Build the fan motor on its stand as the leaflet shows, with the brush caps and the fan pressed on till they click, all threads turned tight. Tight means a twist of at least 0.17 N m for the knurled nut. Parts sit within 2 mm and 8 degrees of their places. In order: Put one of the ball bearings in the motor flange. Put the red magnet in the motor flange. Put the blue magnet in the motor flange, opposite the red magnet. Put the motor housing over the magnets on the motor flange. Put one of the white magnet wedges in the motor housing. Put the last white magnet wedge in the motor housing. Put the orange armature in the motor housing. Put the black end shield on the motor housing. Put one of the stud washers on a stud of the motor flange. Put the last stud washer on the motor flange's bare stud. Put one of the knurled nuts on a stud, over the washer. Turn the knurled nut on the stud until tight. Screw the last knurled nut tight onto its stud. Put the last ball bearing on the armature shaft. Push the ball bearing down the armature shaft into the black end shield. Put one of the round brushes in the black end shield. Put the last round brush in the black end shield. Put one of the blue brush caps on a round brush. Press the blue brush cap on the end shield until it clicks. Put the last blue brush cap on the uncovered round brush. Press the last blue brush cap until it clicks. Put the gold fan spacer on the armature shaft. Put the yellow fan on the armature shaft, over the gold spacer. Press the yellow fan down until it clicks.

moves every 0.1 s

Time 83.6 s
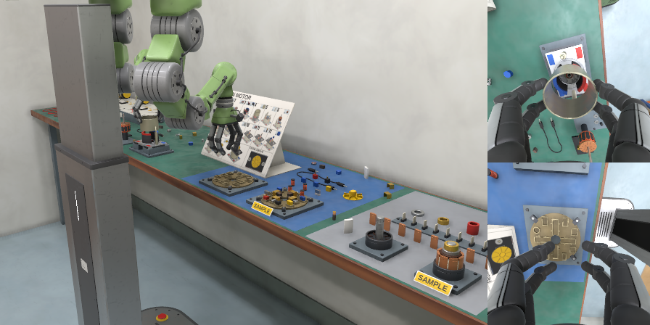C518 R483629678500600499428500430040t519472647i518528647m482528646r482472646e458582607 L394629798500600500409500458066t519543647i518461646m482462646r482543647e394574721

Li502533491m502531492r502463491
Li502533491m502531492r502464491
L500501498i502533491m502532492r502464491
L500506497i502533491m502532492r502464491
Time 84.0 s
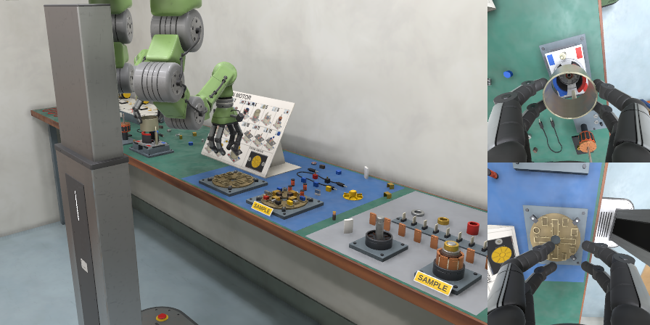C518 R483629678500600499428500430040t519472647i518528647m482528646r482472646e458582607 L394629798500600500409500458066t519543647i518461646m482462646r482543647e394574721

L500506497i502533491m502531492r502464491
L500503498i502533491m502531492r502464491
L500501499i502533491m502531492r502463491
L500501499i502533491m502531492r502463491
